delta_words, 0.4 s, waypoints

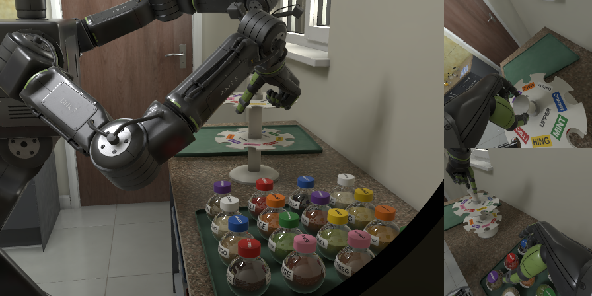R 81 194 944, -33 82 47, 82 1 57, 59, tips 15 -4 125, 15 97 125, 6 44 74, -10 40 66, -21 39 59. L 96 180 1315, 0 100 0, 18 0 -98, 24, tips 16 -19 124, 15 -72 125, 6 -45 62, -10 -43 56, -22 -42 51. Base. Camera 489, 0 29 96, 100 0 0

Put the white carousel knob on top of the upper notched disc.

R tipaway 0 open 1t500500500i500500500m500500500r500500500l501500499 L right 0 cw 37 close 15t502470491i504528491m500501501r500500500l501500500 B500500500
